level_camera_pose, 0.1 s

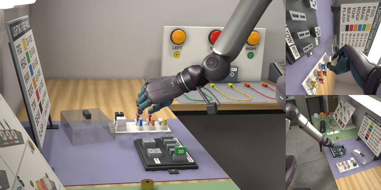R 20 305 1084, -39 67 63, -87 -6 -48, 8, tips 15 30 125, 15 63 125, 7 44 75, -10 40 66, -21 39 60. Camera 1231, 1 23 97, 100 -3 0
R505576521461567563413494452008t500500500i500500500m500500500r500500500l500500500

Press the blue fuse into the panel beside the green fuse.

R501577529476567571404495472008i499500499
